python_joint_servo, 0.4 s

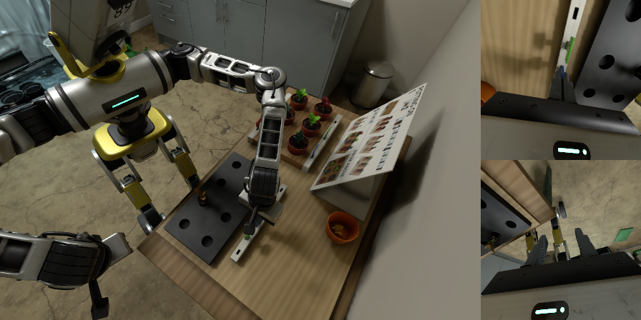R joints 119 42 -123 95 -55 90 46, 403 -220 174, -34 2 -94, -6 -100 0, 54. L joints 93 26 -101 76 -85 81 -25, 525 129 85, 0 0 -100, -97 -26 0, 2. Torso joints 334. Base. Camera 702 -84 748, -46 38 -81, 64 77 0
right.servo_j([2.077, 0.731, -2.148, 1.656, -0.954, 1.569, 0.806])
right.gripper.move(0.054)
left.servo_j([1.620, 0.449, -1.768, 1.329, -1.483, 1.411, -0.437])
left.gripper.move(0.002)
torso.move(0.334)
base.move(0.000, 0.000, 0.000)

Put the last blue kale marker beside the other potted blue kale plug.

left.servo_j([1.667, 0.455, -1.745, 1.338, -1.459, 1.461, -0.436])
left.gripper.move(0.000)
